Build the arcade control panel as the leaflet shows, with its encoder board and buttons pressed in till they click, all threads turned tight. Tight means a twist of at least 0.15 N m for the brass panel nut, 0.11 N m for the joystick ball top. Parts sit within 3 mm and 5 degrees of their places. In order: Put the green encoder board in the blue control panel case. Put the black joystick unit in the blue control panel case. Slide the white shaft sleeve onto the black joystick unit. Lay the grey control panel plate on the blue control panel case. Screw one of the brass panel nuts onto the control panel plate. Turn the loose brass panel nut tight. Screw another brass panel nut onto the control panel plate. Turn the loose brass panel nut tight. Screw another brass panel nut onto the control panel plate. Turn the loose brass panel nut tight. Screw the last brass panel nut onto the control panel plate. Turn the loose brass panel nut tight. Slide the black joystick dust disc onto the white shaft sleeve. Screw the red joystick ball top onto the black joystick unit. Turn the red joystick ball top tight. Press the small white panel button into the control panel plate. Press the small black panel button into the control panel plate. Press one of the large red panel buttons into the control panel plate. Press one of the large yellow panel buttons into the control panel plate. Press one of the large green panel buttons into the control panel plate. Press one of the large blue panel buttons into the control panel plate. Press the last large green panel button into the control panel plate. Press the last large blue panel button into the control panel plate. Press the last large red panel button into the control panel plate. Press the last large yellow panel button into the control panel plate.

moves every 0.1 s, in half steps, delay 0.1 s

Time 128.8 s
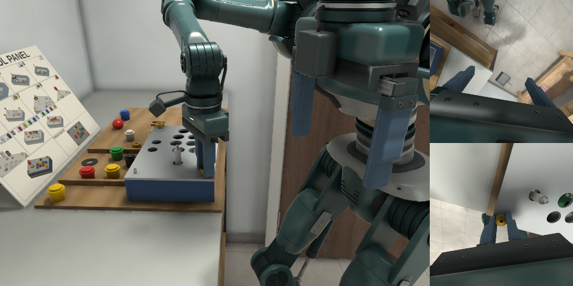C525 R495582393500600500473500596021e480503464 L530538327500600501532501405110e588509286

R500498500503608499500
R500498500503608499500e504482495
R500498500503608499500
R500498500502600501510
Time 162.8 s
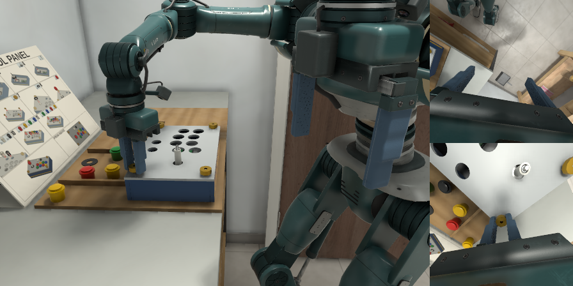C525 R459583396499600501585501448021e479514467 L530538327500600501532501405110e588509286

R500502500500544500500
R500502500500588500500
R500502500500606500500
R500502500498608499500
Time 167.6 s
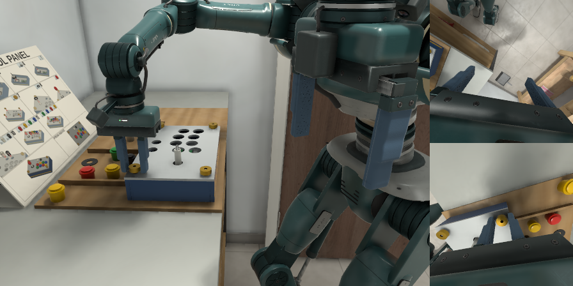C525 R459583396499600501400500490029e479511466 L530538327500600501532501405110e588509286

R498500499500388500500
R500500500500388500500
R500500500500388500500
R499500502500388500500
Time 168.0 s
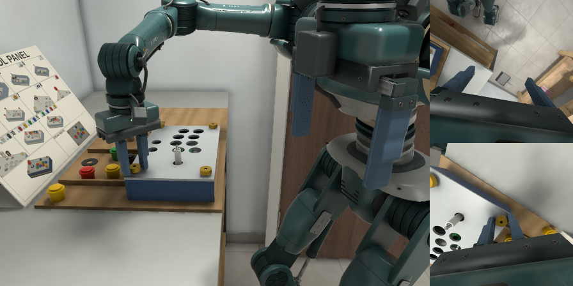C525 R459583396499600501440500420029e479512467 L530538327500600501532501405110e588509286

R499500502500388500500
R500500500500388500500e500500500
R500500500500388500500
R501500498500388500500
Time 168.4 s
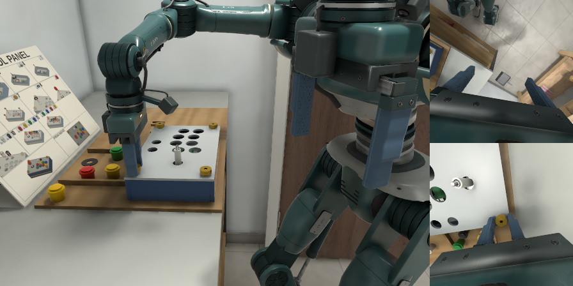C525 R459582396499600501520501402029e479513467 L530538327500600501532501405110e588509286

R500500500500388500500
R500500500500394500500
R500500500500434500500
R500500500500476500500
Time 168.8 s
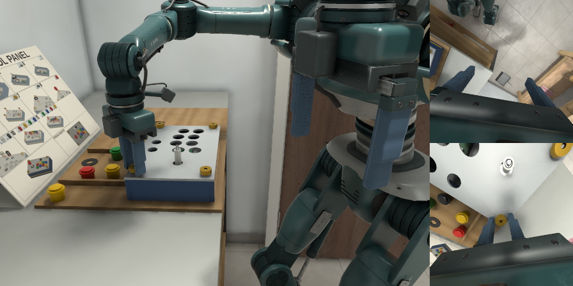C525 R459583396500600501578501437029e479514467 L530538327500600501532501405110e588509286

hold
R500500500500500500500
hold
R500500500500500500484
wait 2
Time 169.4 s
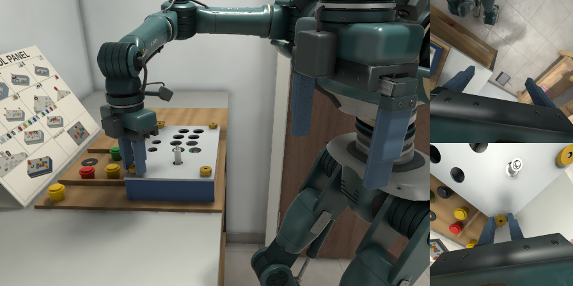C525 R459582396500600501579501439023e479514467 L530538327500600501532501405110e588509286

hold
R503500499500508500500
R503500499500546500500
R503502499500588500500e501492498
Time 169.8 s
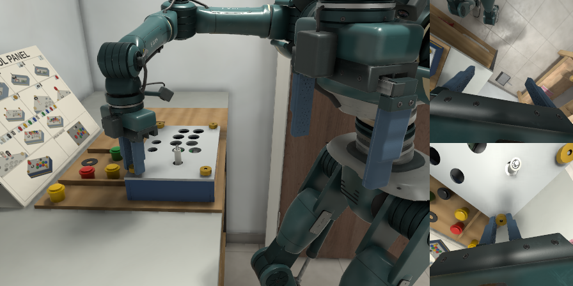C525 R459582396499600501570501428022e479514467 L530538327500600501532501405110e588509286

R503502499500608500500
R503502499500612500500
R503502499500614500500
R503502499500614500500
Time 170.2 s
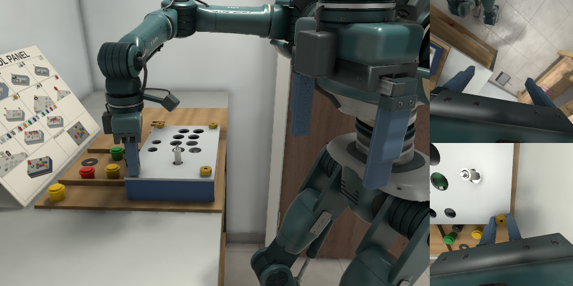C525 R459583396499600501496501400022e479513467 L530538327500600501532501405110e588509286

R503502499498614499500
R503502499498614499500
R503502497500614500500e502488496
R503502497500614500500
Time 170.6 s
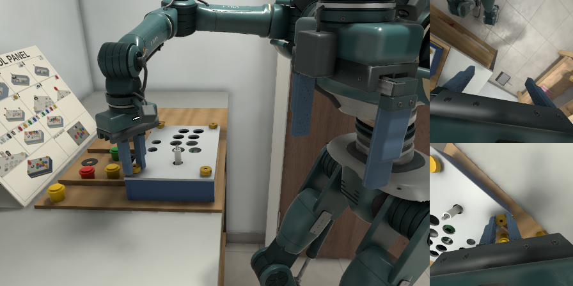C525 R459583396499600501423500436022e479512467 L530538327500600501532501405110e588509286

R503502497498614499500
R502502496498614499500
R502502496500612500500
R502502496500614500500
